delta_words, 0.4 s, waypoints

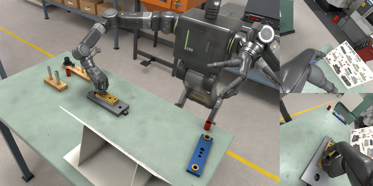R -172 751 940, 0 100 0, 83 0 -56, 7, tips 13 36 123, 27 59 125, 0 56 123, -10 42 56, -22 42 51. L 290 447 636, -88 47 -4, -25 -40 88, 96, tips 15 12 123, 21 -106 124, 4 -106 125, -13 -107 122, -28 -104 102. Base. Camera 816, 3 63 77, 100 -5 0

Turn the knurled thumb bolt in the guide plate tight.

R right 1 up 1 near 1 cw 13 close 7t511531484i493478490m505490495r500502500l501499500 L near 1 tipaway 0 B500500500
